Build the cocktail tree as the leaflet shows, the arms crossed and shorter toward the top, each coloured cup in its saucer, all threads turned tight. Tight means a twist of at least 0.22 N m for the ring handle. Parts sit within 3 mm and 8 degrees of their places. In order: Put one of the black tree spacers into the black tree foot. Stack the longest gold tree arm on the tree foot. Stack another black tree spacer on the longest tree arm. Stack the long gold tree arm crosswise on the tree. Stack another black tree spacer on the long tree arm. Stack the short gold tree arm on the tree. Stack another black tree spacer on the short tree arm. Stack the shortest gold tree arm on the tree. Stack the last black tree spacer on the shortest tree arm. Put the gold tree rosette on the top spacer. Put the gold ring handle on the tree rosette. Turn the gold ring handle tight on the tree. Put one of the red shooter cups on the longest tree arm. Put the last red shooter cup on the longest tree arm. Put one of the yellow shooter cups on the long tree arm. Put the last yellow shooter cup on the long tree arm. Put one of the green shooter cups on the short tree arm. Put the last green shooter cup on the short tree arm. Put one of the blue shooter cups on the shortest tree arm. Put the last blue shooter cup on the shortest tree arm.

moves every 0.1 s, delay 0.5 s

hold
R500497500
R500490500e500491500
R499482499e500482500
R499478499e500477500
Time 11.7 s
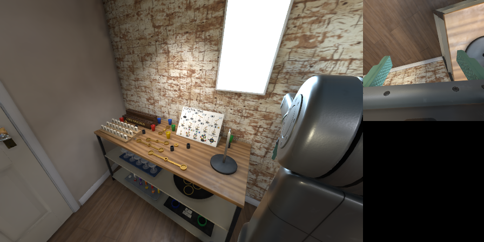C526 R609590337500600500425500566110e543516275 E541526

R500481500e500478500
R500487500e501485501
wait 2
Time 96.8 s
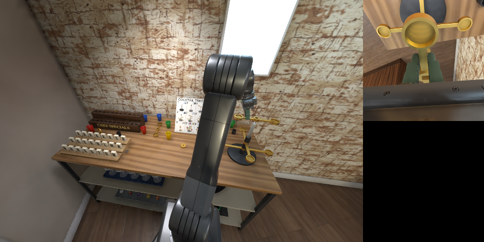C535 R599602397530595492525500597013e531523329 E509536

R499532499
R499538499
R499537499
R499530499
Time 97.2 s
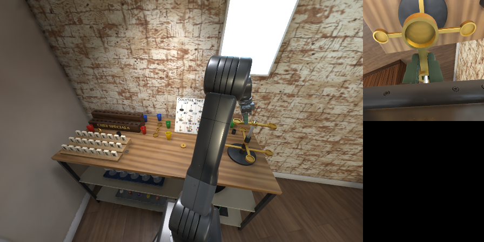C535 R599610397530595492525500597013e532524331 E509536

R499521499
R499513499500500500516
R499506499
hold
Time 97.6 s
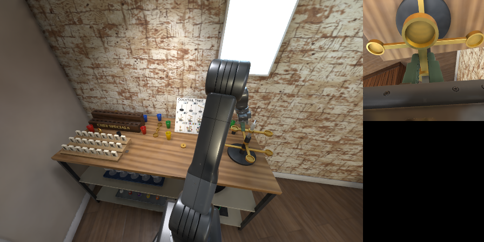C535 R599626397530595492525500597013e534527336 E509536

hold
hold
hold
R496494500
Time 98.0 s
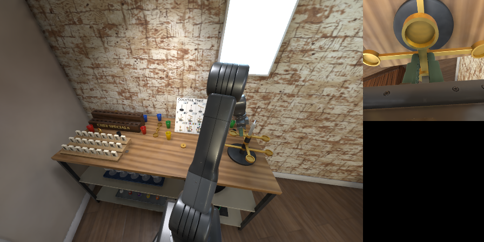C535 R599633397530595492525500597014e535529338 E509536

R492489501
R487482502
R485479505500498500521
R489482509500495500500
R496489512500491500500
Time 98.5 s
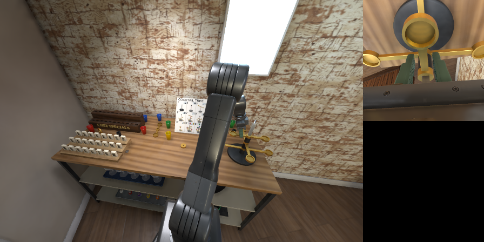C535 R599632397530595492525500597029e535529338 E509536

R503496516500487501500
R508500520500483501500
R511503522500481501500
R511503522500481501500
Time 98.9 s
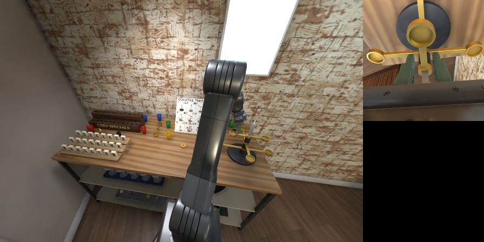C535 R594625400531595493521500598029e532526336 E509536

R510504521501482501500
R510503521501482501500
R510503522500481500500
R511503522500481500500
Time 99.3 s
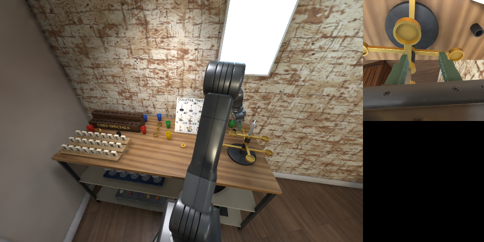C535 R596624408530595500498501600050e533529339 E509536

R510504521500481501500
R510503521500481501500
R510503521500482501500
R510503521500482501500
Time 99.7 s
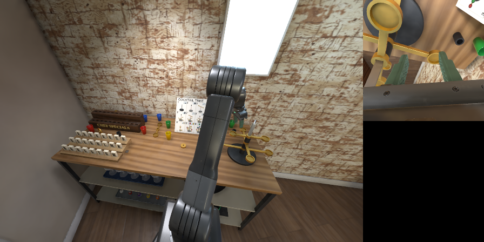C535 R601626418528596508471500596050e537533344 E509536

R509504521500481500500
R509504520500481500500
R508505518500481501500
R508506517500482501500
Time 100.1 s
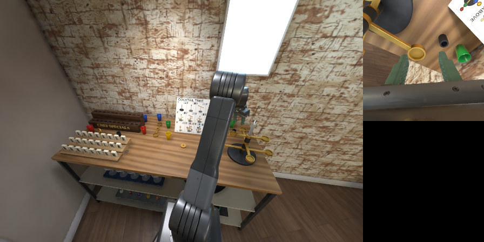C535 R606628429522596515443500582050e541538349 E509536

R507508516500482500500
R506509515499481500500
R505510513499481500500
R505511512500481500500
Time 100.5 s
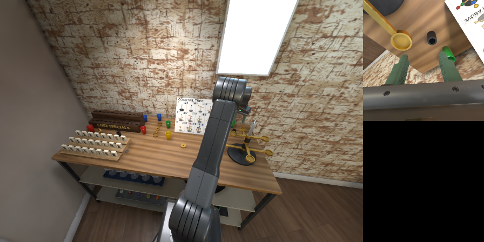C535 R610630436517597520424500565050e546545355 E509536

R504512511500482500500
R503513510499482500500
R503514508499481500500
R503515507500481501500
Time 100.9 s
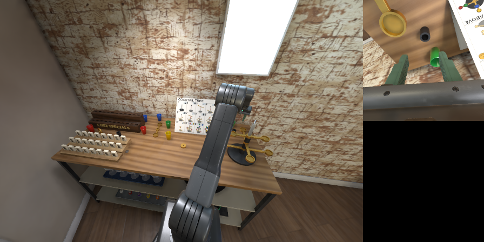C535 R613635444510597523408500539050e551553360 E509536

R502516506500482500500
R501517505499482500500
R500518504499481500500
R501519504500481500500
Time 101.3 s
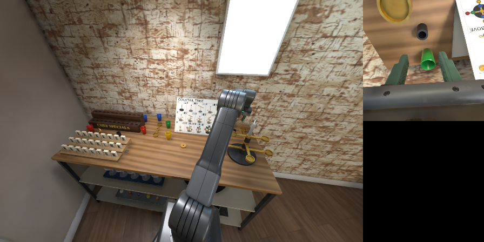C535 R615641448504597523401500515050e555561365 E509536

R500520502500482500500
R499520501499482499500
R499521501499482499500
R499520501500483500500
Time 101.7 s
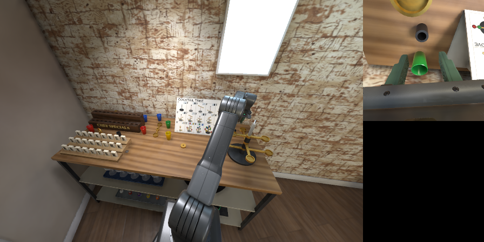C535 R616650451496597522401500484050e559570368 E509536

R499516499500487500500
R499509499500491499500
R498503499
R498501499500499500500
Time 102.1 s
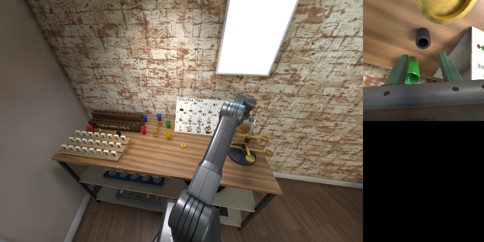C535 R616659452491598519409500458050e562578371 E509536

hold
hold
R499503499500500500493
R499508499
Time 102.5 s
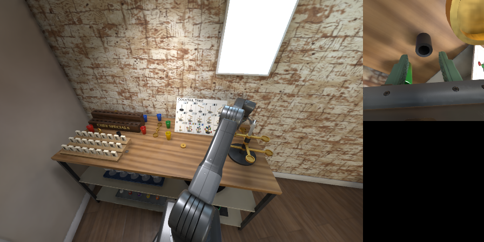C535 R616663452489598518415500448050e563583373 E509536

R499515499
R499519499
R498517499
R498511499
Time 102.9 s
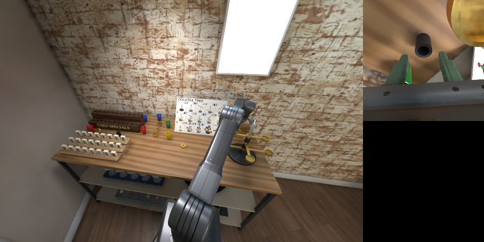C535 R616664452489598518415500448050e563583373 E509536

R499505499
hold
hold
R499498499500500500483
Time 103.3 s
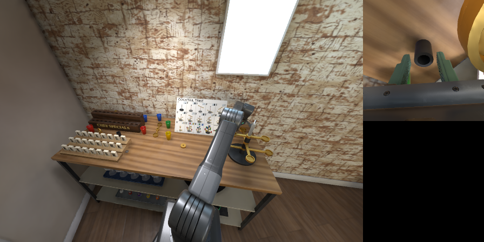C535 R616672451489598518415500448043e564586374 E509536

hold
hold
hold
hold
hold
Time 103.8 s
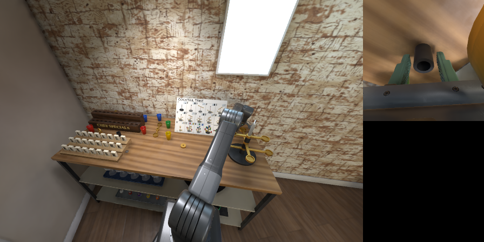C535 R616673451489598518415500448043e564587374 E509536

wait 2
R499493499
R499485499
R499473496
R499464493
R499454489501500500500
R498450485
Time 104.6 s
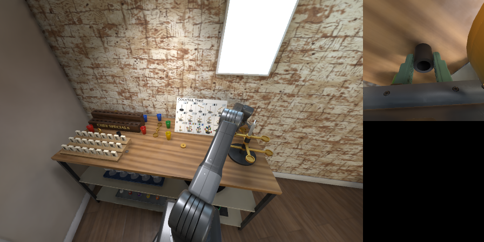C535 R616672451489598517415500448031e564587374 E509536

R498447483501500501500
R498448481
R498449478501501501500
R497450475
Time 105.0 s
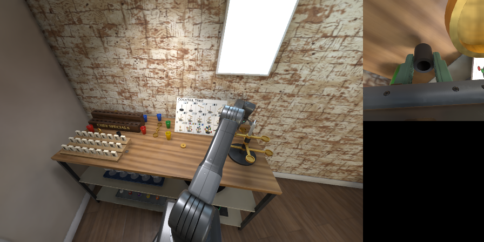C535 R616658449489598518415500448031e562577370 E509536

R497453471501501500500
R497456468
R497456466500501500500
R497457465499501500500
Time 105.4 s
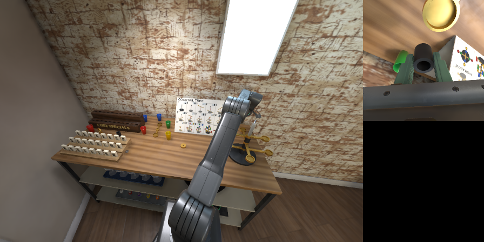C535 R616636441488597520414500448031e560561362 E509536

R497458463
R496460462499500500500
R494464459498500500500
R493468457498499499500
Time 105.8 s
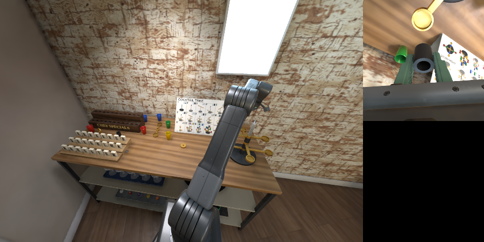C535 R615616428488597521414501450031e556546350 E509536

R491475458
R491481462499498499500
R493489472
R495494483499499500500
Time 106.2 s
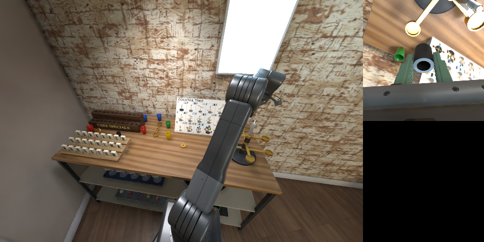C535 R614601414489597520413500450031e551534338 E509536

R497497492
R498498497
hold
hold
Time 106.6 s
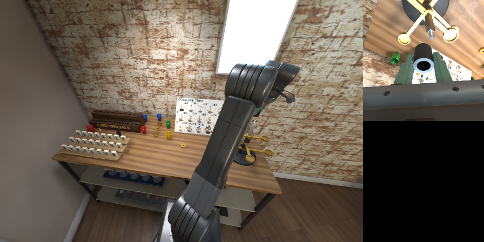C535 R611592398489598518414500448031e546526327 E509536

R499504499
R499511499
R499519499
R499525499
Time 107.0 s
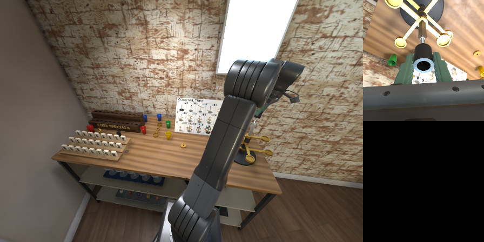C535 R610591395489598517415500448031e545525325 E509536

R499526499
R499525499
R499525499
R498524499
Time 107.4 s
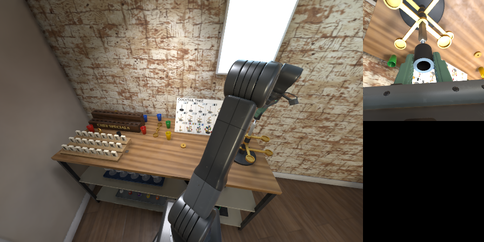C535 R610597395489598517415500448031e545526326 E509536

R498521499501500501500
R498517500504500502500
R499512500509500505500
R498508500513500507500
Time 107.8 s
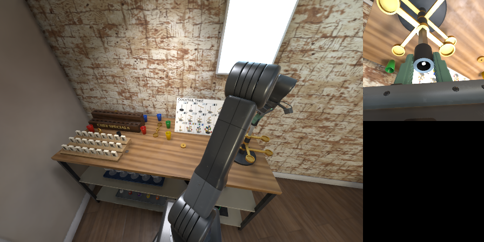C535 R610609395489598517415500448031e547527327 E509536

R498506500515500509500
R498506500515500509500
R498506500515500510500
R498506500515500509500
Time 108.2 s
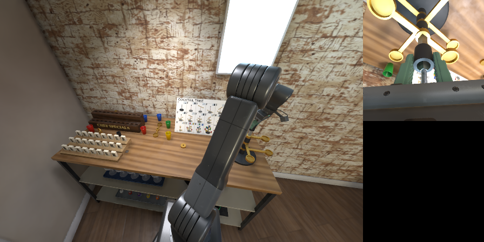C535 R610616395485596524415500448031e549528327 E509536

R498505501515500509500
R498505500513500508500
R499506500508500504507
R499507499
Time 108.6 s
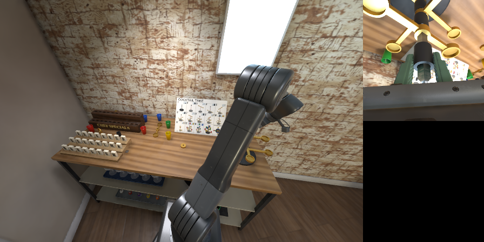C535 R610619395473586544415500448031e554528324 E509536

R499508499500500500500
R499508499500500500519
R499505500
hold
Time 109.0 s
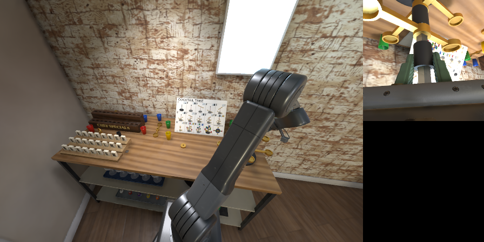C535 R609622396464573558415500448029e559530323 E509536

hold
hold
hold
R501494495
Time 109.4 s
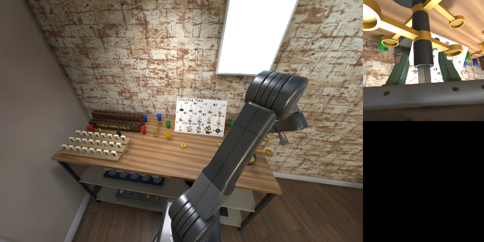C535 R609625396464573558415500448048e560532323 E509536

R504489491
R508481485
R509476481500500500486
R505474480499501500500
R497476482499502500500
R485478484499503499500
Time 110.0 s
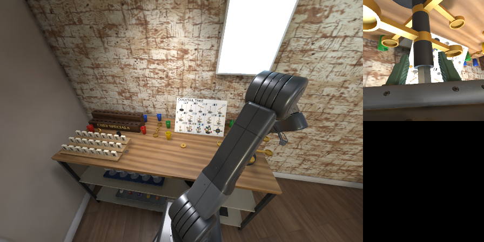C535 R610623394464573558415500448048e560531322 E509536

R476480487499503499500
R467485493498503499500
R462493500497503499500
R455500508496503498500
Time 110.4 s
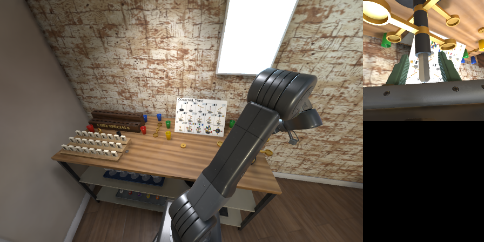C535 R613614388465574558414500448048e557527316 E509536

R450506513495503498500
R448510517495502498500
R449512519495502497500
R450514520495502497500
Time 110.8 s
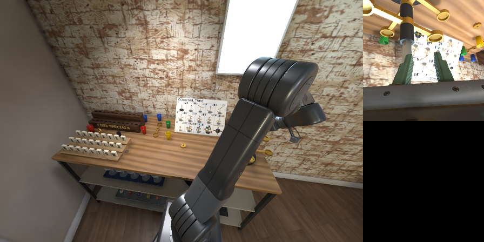C535 R600607384469576558412500453034e544520310 E509536

R451515521496501498500
R452516522496501498500
R452515522495502498500
R452515522495502498500
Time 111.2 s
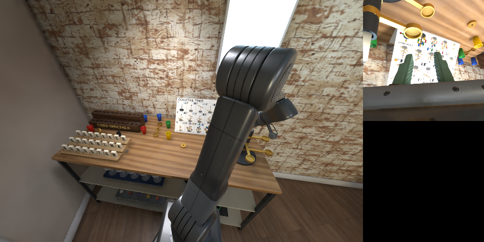C535 R582610390473580554410500456034e531516308 E509536

R453516522496502498500
R452517522496503498500
R452516522496504498500
R452516522496504499500
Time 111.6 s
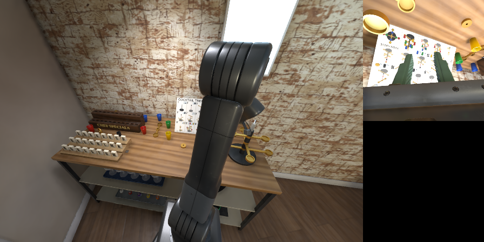C535 R558618400478585548409500459034e524515310 E509536

R453516522497505499500
R453516523497506499500
R453515522497506499500
R453516522498507500500
